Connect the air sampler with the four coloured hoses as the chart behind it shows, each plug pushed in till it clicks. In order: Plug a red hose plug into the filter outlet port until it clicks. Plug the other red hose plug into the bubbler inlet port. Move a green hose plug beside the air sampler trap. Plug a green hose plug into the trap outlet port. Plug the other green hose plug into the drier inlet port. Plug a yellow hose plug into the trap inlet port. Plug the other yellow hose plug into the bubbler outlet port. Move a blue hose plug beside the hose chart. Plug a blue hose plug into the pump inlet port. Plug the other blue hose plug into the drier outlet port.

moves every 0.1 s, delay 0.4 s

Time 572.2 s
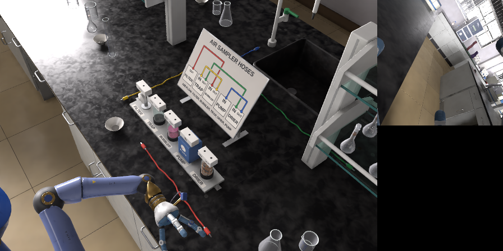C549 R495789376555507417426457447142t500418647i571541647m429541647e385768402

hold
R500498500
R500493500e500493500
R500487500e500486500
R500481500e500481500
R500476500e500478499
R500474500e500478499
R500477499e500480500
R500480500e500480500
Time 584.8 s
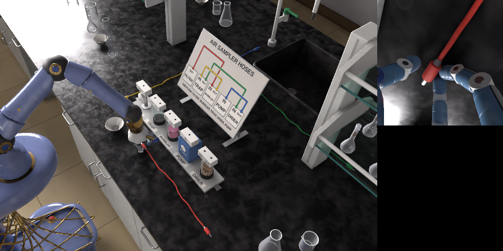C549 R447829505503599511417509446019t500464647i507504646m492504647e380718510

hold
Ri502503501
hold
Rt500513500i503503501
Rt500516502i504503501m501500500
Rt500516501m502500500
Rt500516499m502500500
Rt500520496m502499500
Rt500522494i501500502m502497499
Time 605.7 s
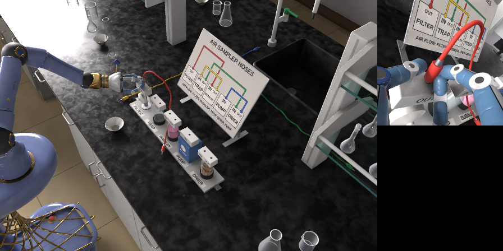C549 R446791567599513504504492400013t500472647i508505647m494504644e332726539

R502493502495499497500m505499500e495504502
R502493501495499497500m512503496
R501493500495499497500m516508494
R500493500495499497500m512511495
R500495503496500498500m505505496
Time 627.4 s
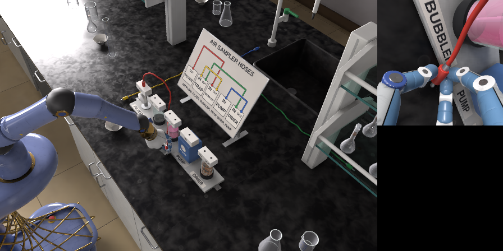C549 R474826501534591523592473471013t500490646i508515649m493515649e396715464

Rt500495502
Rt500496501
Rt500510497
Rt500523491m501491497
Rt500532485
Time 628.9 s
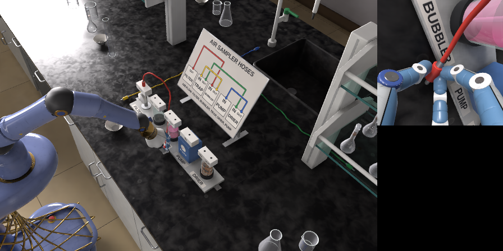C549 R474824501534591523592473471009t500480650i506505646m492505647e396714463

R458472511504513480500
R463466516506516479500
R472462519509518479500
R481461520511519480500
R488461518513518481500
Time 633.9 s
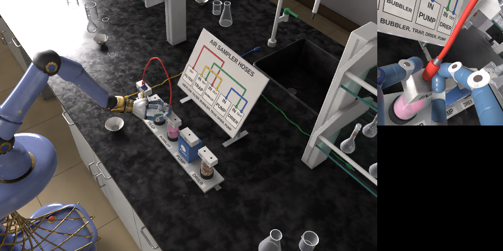C549 R478790522598518494496490401016t500467646i509500647m495501646e375711509

R501493503496499497500
R501492503495499496500
R501493503495499495500t500501501i502508502m500504500
R501494502495499496500i501514503m500506501
R501494501496499496500i501520504m500508501
R501494500496499496500i500507502m502506501
R501496502496499497500t500501500i500496499m501501500
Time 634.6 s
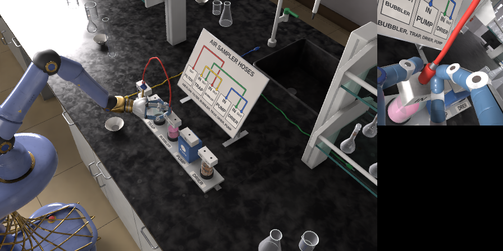C549 R478788521599515494496486401014t500468646i506499645m493500646e374711510

R500497505497500498500t500502500i500490499m500497500
R500498504i499492498m500496499
R500499501500500499500
Rt500501500
Rm500499500
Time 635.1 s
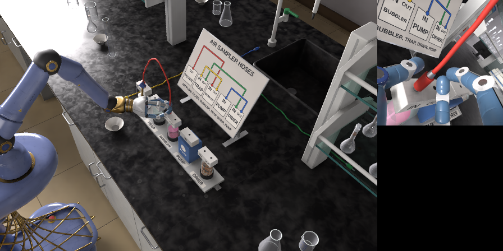C549 R479785522600507495497477403022t500469647i508512649m493509647e374712512

hold
hold
hold
hold
hold
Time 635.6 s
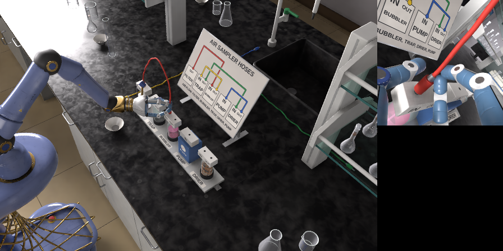C549 R479784523600505495496476403015t500471647i508505647m493505647e374713512

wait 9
Rt500504500
Rt500515500
hold
Rt500511499
hold
Rt500506498
Rt500508497m501498499
Rt500510496
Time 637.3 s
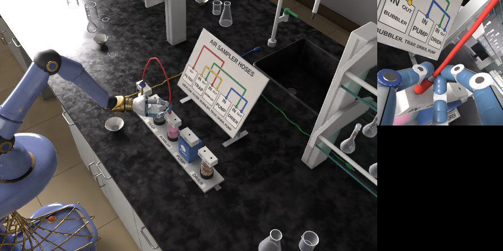C549 R479784523600505495496476403007t500483648i508505647m493504647e374713512

Rt500511495m502497498
Rt500511494m502496497
Rt500511494m502494497
hold
hold
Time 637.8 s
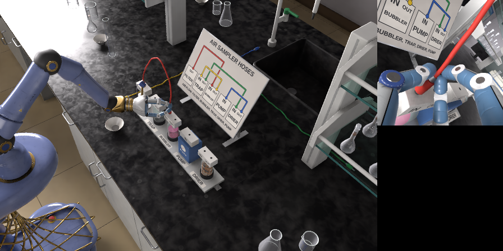C549 R479784523600505495496476403006t500486647i508507647m493505647e374713512

R499501500
R498503500
R498505500
R499507500t500499500m500497501
R500508500m500495501
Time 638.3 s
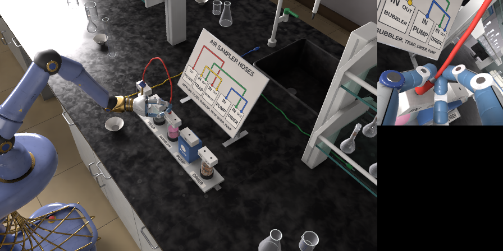C549 R479784523600505495496476403006t500487647i508507647m493505646e374713512

R500510500t500498500m499493501
R500510500t500501500m496492501
R500511500t500503500m493492501
R499509501t500506499m491491500
R498509501
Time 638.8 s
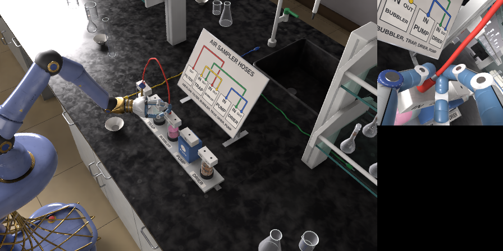C549 R478786523600504495496476403007t500484647i509507648m496505647e375714513

hold
Rt500503498m497499500
Rt500504496m494498500
Rt500506495m491497501
Rt500507494m488495501
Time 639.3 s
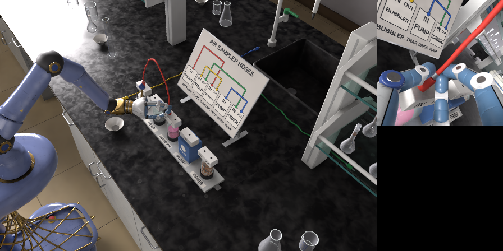C549 R478787523600504494495477403007t500485648i510507648m496505646e375716514

Rt500508495m486493503
Rt500510495m484491504
hold
R498508500
R498505500
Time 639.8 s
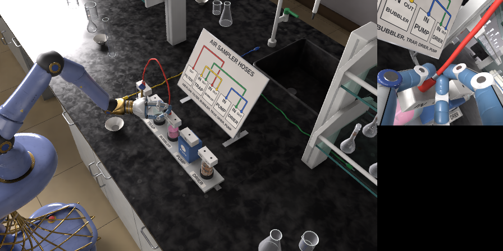C549 R478787523600504494495477403007t500485646i510507648m495506645e375716514

R498502500
R498499500
R499498499t500502501m500498500
Rt500503501m502496499
R499499500t500504501m503495498
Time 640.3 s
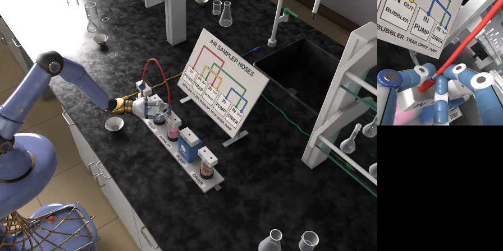C549 R478787523600504494495477403007t500485646i510507648m494506646e375715513

Rt500506500m503494498
Rt500508498m503493497
Rt500509496m503492497
hold
Rt500491500m499499500
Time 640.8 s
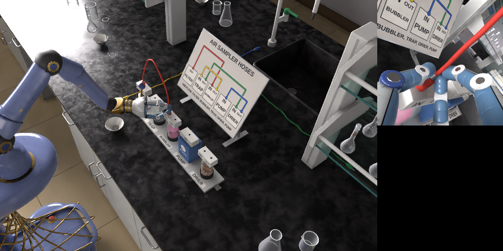C549 R478787523600505495496476403007t500485648i508507648m493505647e374714513

Rt500488497m499498499
R500500500t500489496m498497499
Rt500488496m499499499
Rt500484500m500499500
Rt500488502m499500501
Rm499500502
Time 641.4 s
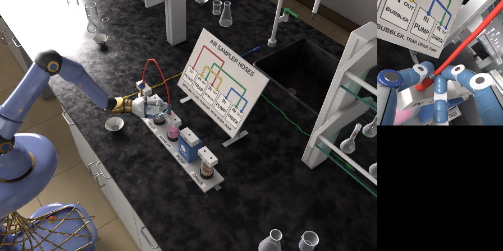C549 R478786523600505495496476403009t500480648i508506647m493504647e374714513

hold
Rt500500501m499499502
Rm499499500
Rt500501500m500498499
Rm500498497
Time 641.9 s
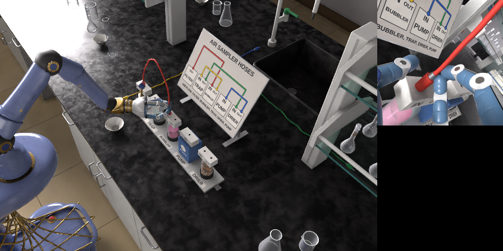C549 R478786523600505495496476403021t500462646i508506647m493504646e374714513

Rm500497497
R499500500m500498496
R491498501m500498498
R480496503m499499500
R468493505500498502500m499501502
R459490508500495504500t500501500m500502503
R454487513501492506500t500502500
R451484517501489508500
R450483520501486511500m501500500
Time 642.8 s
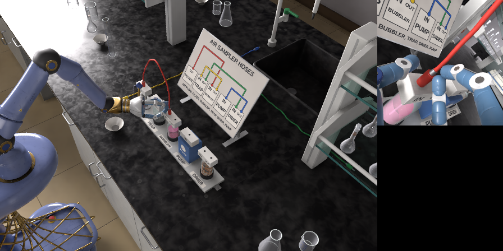C549 R473786523600505495496476403020t500462647i508505647m493502644e372712513

R451482521501484513500
R452482523502483514500
R453482524502482514500
R453481525501480515500
R453481526501480515500
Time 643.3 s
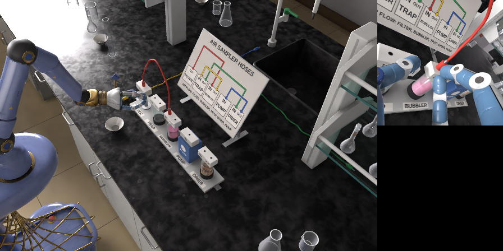C549 R448779532598518513516478404020t500464647i507504647m492504647e357695503

R454481526502481515500
R455481528502481515500
R455481528501481514500
R456481528501483513500
R458482527501486512500
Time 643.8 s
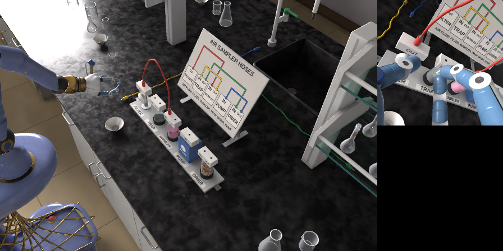C549 R422769546580540544552490415019t500464647i507504647m492504647e338680480

R462483525501488509500
R470487520501491506500
R479491514501495504500
R487494508500497503500
hold
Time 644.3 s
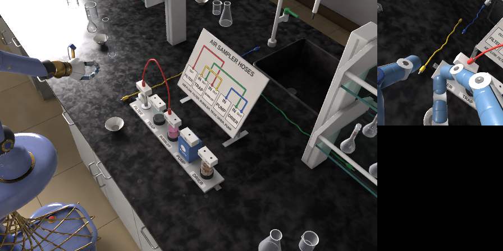C549 R399761560554554565574506433019t500464647i507504647m492504647e328678466

hold
hold
hold
hold
hold
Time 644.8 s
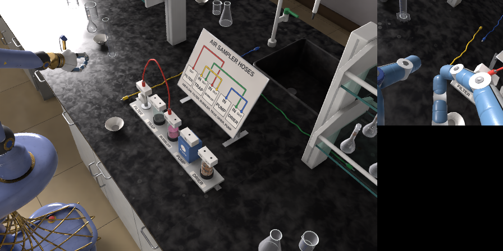C549 R387756568541558571581513442019t500464647i507504647m492504647e327678463

B499498500
B499495500
B498492501
B497490501
B496487501
B496484502
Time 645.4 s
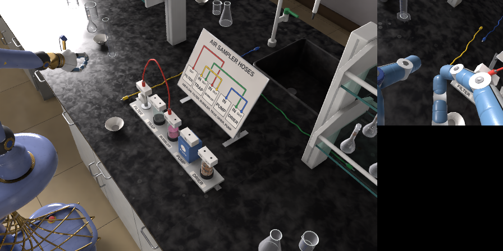C549 R387756568541558571581513442019t500464647i507504647m492504647e327678463

B495481502
B494479502
B493476502
B493473503
B492471503
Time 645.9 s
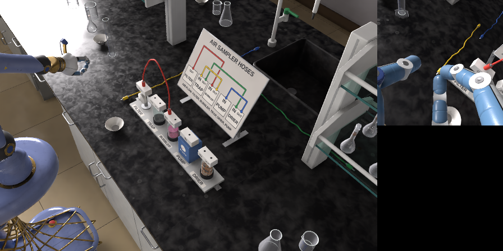C549 R389756562541558571581513443019t500464647i507504647m492504647e330678457

B491469503
B491466503
B490464504
R501500500 B490463504
B489461504
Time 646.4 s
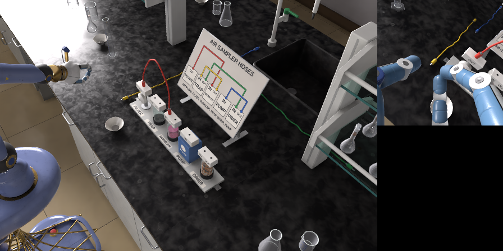C549 R393756550540558571581514444019t500464647i507504647m492504647e335678444

B488458504
B488456504
B488454504
B487453505
B487452505
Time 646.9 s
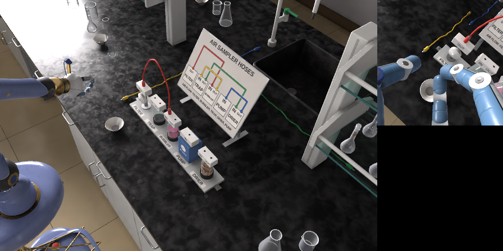C549 R399756532539558572582513445019t500464647i507504647m492504647e342678425

B487451505
B486450505
B486449505
B486447505
B485446505
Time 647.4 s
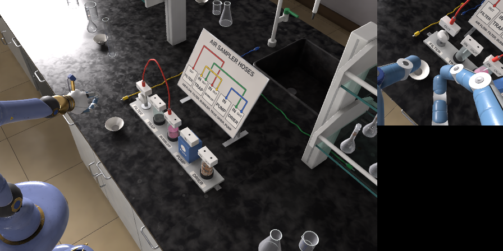C549 R408756506538558573583513446019t500464647i507504647m492504647e352678401

B485446505
B485446506
B485446506
B485445505
B485445505
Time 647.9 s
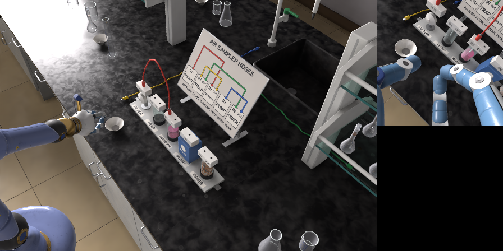C549 R418756480536558573584514448019t500464647i507504647m492504647e364678375

B485445505
B485445505
B485446506
B486447506
B486447505
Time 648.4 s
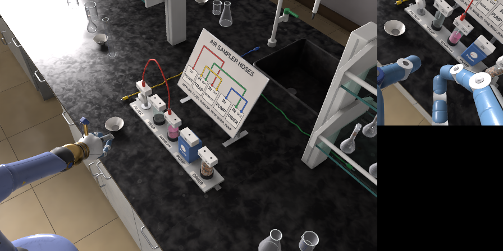C549 R427756457535558574585514449019t500464647i507504647m492504647e377678347

B486448505
B486448505
B486450505
B486452505
B487453505
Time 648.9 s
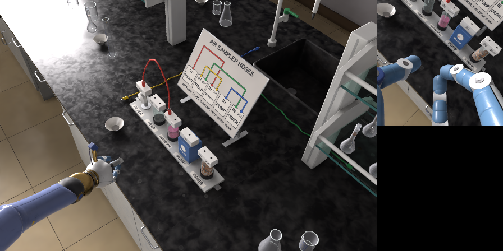C549 R440756428533558575586513451019t500464647i507504647m492504647e390678320

B488454504
B488455504
B488457504
B488459504
B489461504
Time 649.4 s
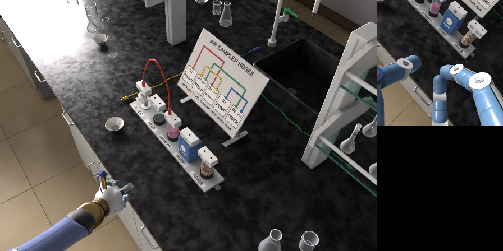C549 R450756404532558575587513453019t500464647i507504647m492504647e402678295

B490463504
B491465503
B491468503
B492470503
B492472503
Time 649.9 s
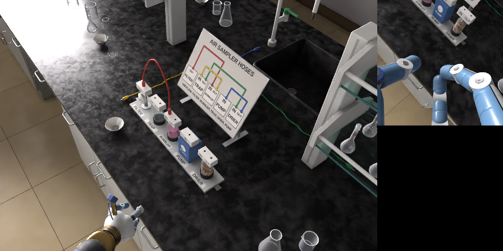C549 R458756386531558576588513454019t500464647i507504647m492504647e414678274

B493474503
B494477502
B495480502
B495482502
B496485501
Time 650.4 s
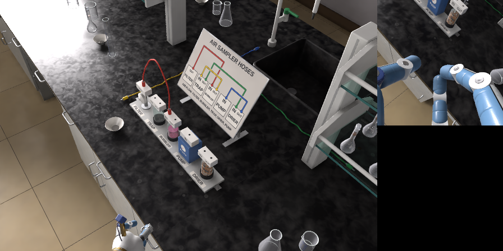C549 R466756371530558576588514455019t500464647i507504647m492504647e422678258

B496488501
B497491501
B498493501
B499496500
hold
